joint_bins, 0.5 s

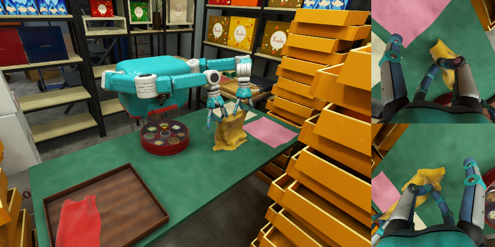R joints 107 17 -73 70 -96 85 66, 528 71 160, 31 7 -95, -93 -17 -32, 0, tips 0 -9 122, 75 0 122, 0 3 118, -75 0 122. L joints 90 68 -67 103 -89 88 57, 518 271 159, 22 0 -98, 97 4 22, 0, tips 0 18 121, 76 0 122, 0 7 116, -79 0 121. Torso joints 322. Base. Camera 1097 -560 648, -68 52 -52, 59 81 4

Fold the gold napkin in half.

120 125 125 141 135 132 126 0 128 128 128 128 128 128 128 128 128 128 128 128 117 136 125 151 130 123 143 0 128 128 128 128 128 128 128 128 128 128 128 128 128 128 128 128
